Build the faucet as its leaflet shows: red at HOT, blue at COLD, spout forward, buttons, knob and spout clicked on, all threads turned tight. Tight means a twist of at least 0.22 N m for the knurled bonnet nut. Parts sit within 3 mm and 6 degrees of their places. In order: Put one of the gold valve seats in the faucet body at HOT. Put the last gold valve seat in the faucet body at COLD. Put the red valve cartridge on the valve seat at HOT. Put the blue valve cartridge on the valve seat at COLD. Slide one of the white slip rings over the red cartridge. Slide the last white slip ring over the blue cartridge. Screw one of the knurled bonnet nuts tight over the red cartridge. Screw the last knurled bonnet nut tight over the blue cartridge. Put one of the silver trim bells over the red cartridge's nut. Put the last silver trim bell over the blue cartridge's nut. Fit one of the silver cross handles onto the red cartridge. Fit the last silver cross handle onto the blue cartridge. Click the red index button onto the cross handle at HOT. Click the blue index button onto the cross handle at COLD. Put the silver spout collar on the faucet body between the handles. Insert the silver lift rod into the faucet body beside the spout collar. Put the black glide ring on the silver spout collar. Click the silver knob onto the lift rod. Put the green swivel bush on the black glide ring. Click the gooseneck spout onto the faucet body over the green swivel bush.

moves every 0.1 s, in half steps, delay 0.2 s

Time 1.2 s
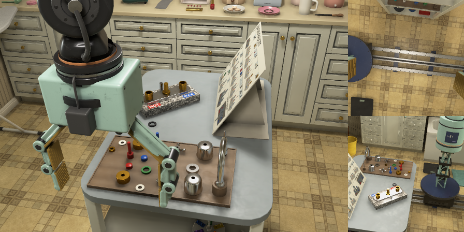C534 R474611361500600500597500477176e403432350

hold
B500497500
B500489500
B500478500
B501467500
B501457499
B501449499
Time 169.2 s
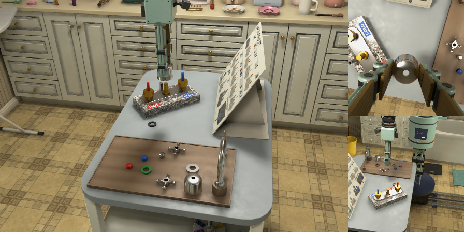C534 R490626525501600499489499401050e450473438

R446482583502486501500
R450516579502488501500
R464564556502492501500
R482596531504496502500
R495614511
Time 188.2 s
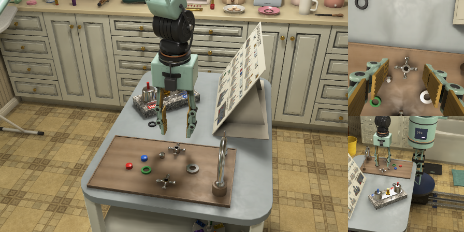C534 R501666478500600501598500479069e471478431

R500506500
hold
hold
R500516500
R500528500
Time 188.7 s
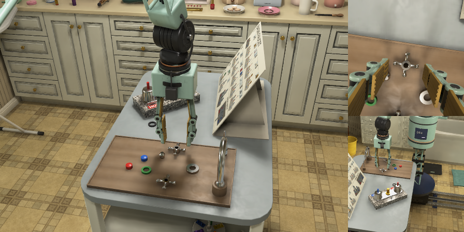C534 R501670477500600500598500480069e472480432

R500540500501502498500
R500536500
R498528499
R500520500
R500510500
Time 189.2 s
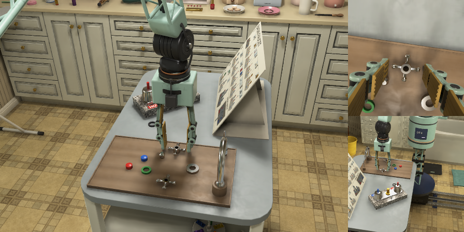C534 R501677477500600500598500479069e474486436

hold
hold
R500500500502500501460
R500500500502500501460
R500500500500500500460
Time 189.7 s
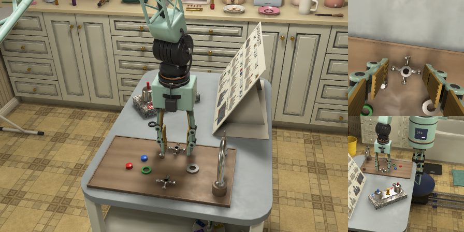C534 R501679477500600500598500479069e474487436

hold
R500500500500500500460
R500500500500500500490
R500500500500500500490
R500500500500500500490
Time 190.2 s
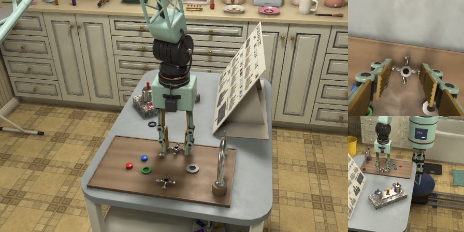C534 R501679477500600501598500479056e474487436

hold
hold
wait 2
R498474504
R497448512500504500500
R488424532500512500500
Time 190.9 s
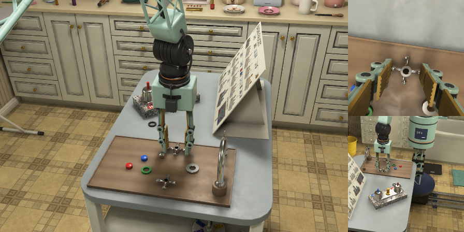C534 R501678477500600501598500479056e474486436

R479424557497520501500
R468436582497528501500
R462450597497532501500
R460464605500536500500
R461468608502536501500
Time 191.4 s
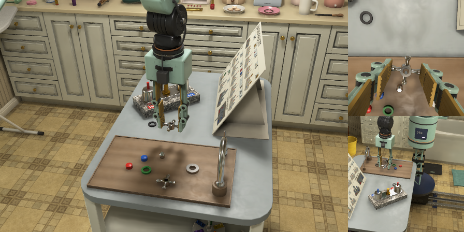C534 R495661493500600499592499460056e463478436

R461468608504536502500
R459470609504538502500
R459470607504538500500
R459470607504536500500
R459470607504536500500
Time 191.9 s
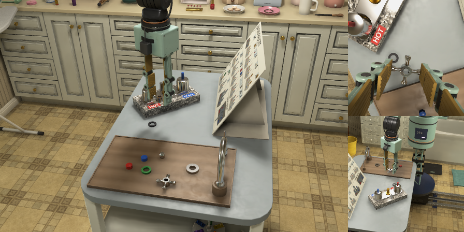C534 R485652521500600498573499432056e453484445

R461474603504536502500
R465486594504532502500
R471500575504526500500
R483518547504516500500
R492528518
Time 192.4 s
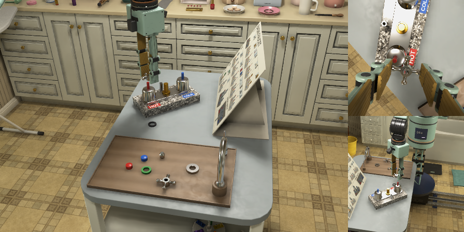C534 R476647545500600498550499413056e445494455

R500520504
hold
R501500498
hold
hold
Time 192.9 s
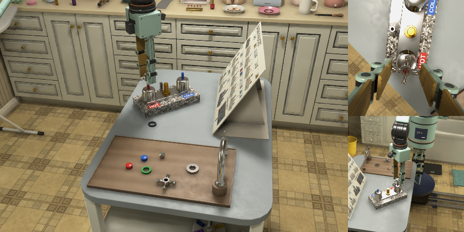C534 R475651548500600500548500412056e445497457

R501504498500502500500
R501506498
R501510498500502500500
R500510500
R500512500
R500512500
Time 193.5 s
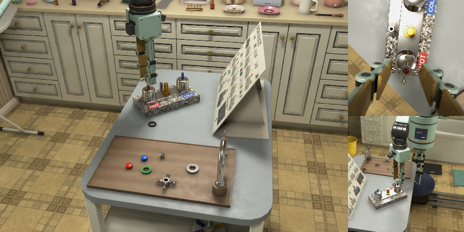C534 R475652547500600500546500411056e445498457

R498512499
R500512500
R500512500
R500512500
R500510500
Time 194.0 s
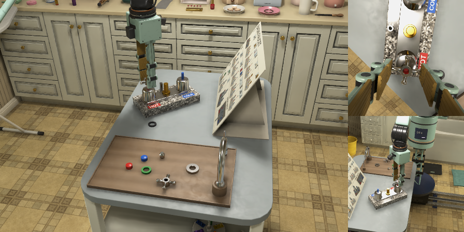C534 R475655547500600500546500411056e446500458

R500510500
R500510500
R500512500
R500510500
hold
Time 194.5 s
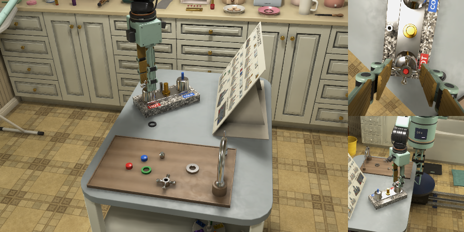C534 R475658547500600500546500411056e446502459

hold
R500502500500500500511
hold
hold
hold
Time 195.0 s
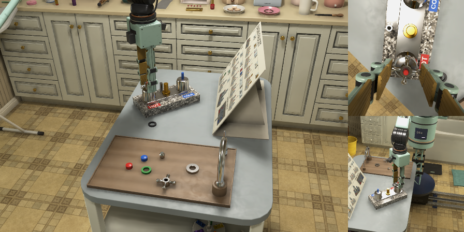C534 R475659548500600500546500411059e446502459

hold
hold
R500474500
R501446498
R501414494500498500500
R503404484500496500500
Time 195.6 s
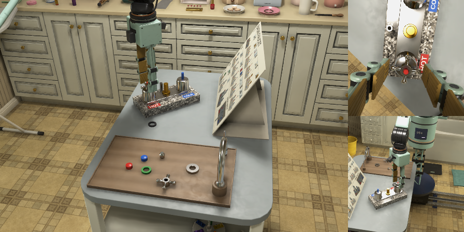C534 R475655547500600500546500411067e445499458

R509412456498490499500
R513428425498482499500
R517462402497476501500
R519494393497474501500
R521520389497474503500
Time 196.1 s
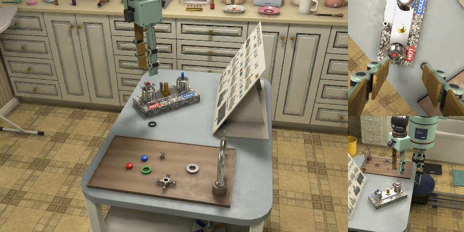C534 R478635534501600502557501418067e445479445

R520530391495474502500
R518534390496474500500
R518536390496474500500
R518534390496476500500
R519534393496476500503
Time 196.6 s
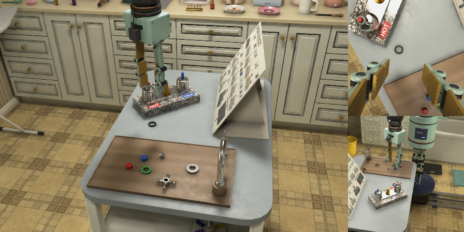C534 R482642506500600502574501433067e451468434

R519536393496474500503
R520534391496474500503
R520534391496474500500
R517536392496474500500
R517536392498476499500
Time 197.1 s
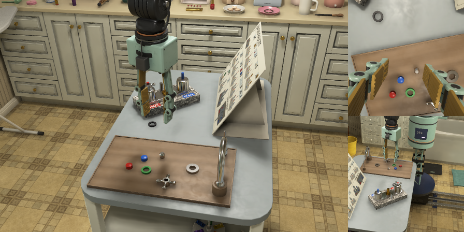C534 R487651477500600501588501452070e459464425

R519536393498476499500
R519534393496474500500
R517534396496474500500
R515540412496480498500
R510544432496486498500
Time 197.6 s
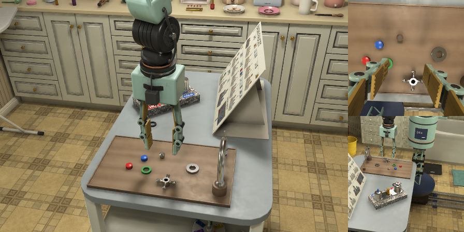C534 R492661450499600501597501474070e470464418

R505544463496492500500
R501534487
R500518500
R499508502
hold
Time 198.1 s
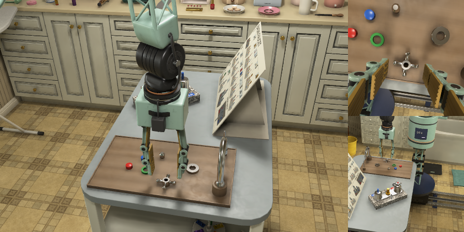C534 R493670440499600500598501481070e477470419

hold
R500514500501504498500
R501528498501508498500
R500538500
R500538500
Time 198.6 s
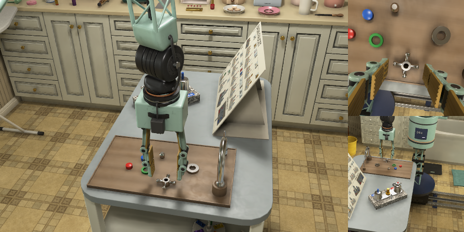C534 R493673440500600500598500478070e478472421

R500530500
R500520500
R500508500
hold
hold
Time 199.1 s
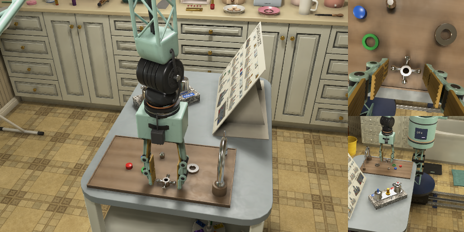C534 R493679440500600500597500477070e480478425

R500500500
R500500500500500500460
R500500500500500500460
R500500500500500500460
R500500500500500500460
R500500500500500500490
R500500500500500500490
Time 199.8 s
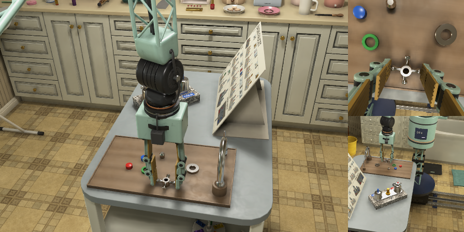C534 R493679440500600500597500477057e480478425

R500500500500500500490
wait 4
R501478507500502500500
R504458521500504500500
R505450553500510500500
R510460585500516500500
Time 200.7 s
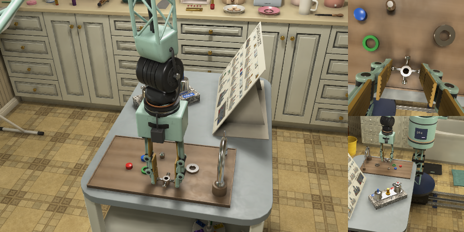C534 R493675442500600500597500476056e478475423

R512470606497520501500
R512474612500522500500
R511476614503522499500
R511476614504520500500
R512474612504520500500
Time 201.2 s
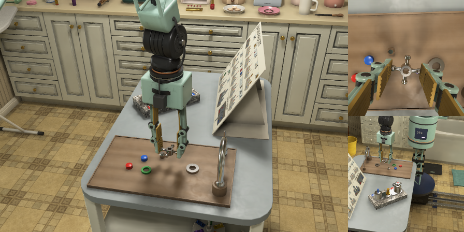C534 R496667468500600498591499459056e470474429

R513476613504522500500
R512476612504522500500
R513476613505520498500
R513476613505520498500
R512476612505522498500
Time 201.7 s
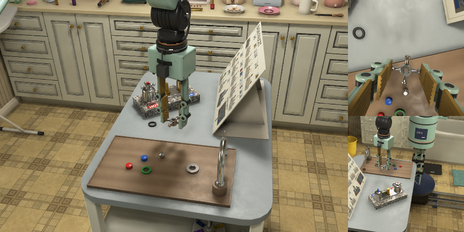C534 R500660497499600498582499442056e465481437

R513476613504522500500
R512476612504520500500
R513476613504520500500
R514476611505522498500
R513476613505522498500
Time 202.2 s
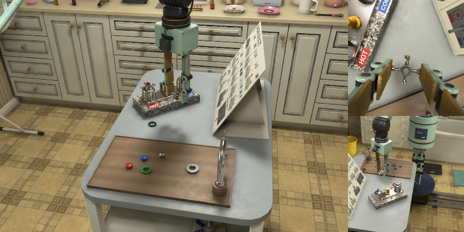C534 R503653526499600498569499428056e463493446

R512478612505520498500
R513478613505520498500
R514480611505520498500
R511492599504518500500
R508510580504516500500
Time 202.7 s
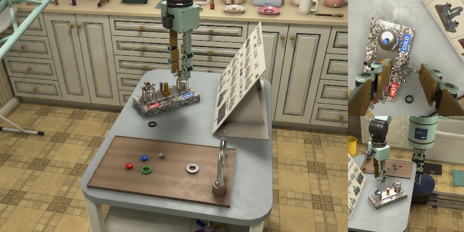C534 R507646554499600498554499416056e462513458

R507524549
R506530522505504498500
R502522505
hold
hold
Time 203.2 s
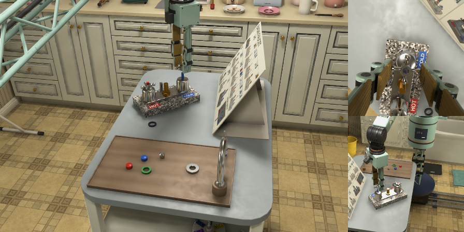C534 R508651566499600499547500412056e463529464

hold
hold
R503504499500502500500
R503508497500504500500
R502510496
